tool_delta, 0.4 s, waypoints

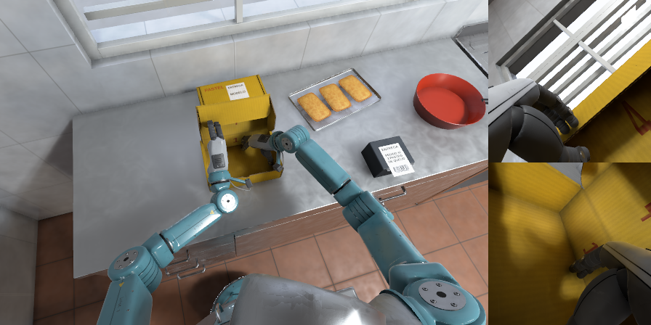R 58 862 462, -2 100 3, -83 -3 55, 96, tips 15 -11 122, 21 104 125, 4 107 125. L -80 698 456, -21 32 92, 7 95 -32, 28, tips 15 -26 124, 21 -69 125, 5 -70 124. Base. Camera 1777, 1 89 45, 100 -1 0

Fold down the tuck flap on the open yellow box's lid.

R518501462503501499498t498505501i500502500m499494502 L492472446487506503505t500506500i500495501m500497500 B500500500
